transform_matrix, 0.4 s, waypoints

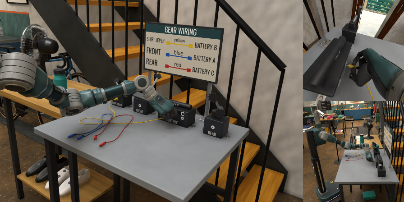R 409 -704 37, 30 -30 -90, -71 -71 0, 0, tips 16 36 106, 20 56 108, 7 45 63, -10 43 56, -22 42 51. Base. Camera -782 -510 545, 94 -8 -33, -7 -100 4
matrix: 0.640 -0.706 0.302 0.409 -0.638 -0.708 -0.304 -0.704 0.428 0.001 -0.904 0.037; gripper: 0.000; thumb: 0.016 0.036 0.106; index: 0.020 0.056 0.108; middle: 0.007 0.045 0.063; ring: -0.010 0.043 0.056; little: -0.022 0.042 0.051
base: 0.000 0.000 0.000

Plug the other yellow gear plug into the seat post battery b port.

matrix: 0.629 -0.719 0.295 0.415 -0.650 -0.695 -0.308 -0.708 0.427 0.002 -0.904 0.037; thumb: 0.020 0.059 0.090; index: 0.023 0.034 0.090; middle: 0.007 0.045 0.064; ring: -0.011 0.043 0.056; little: -0.021 0.042 0.051
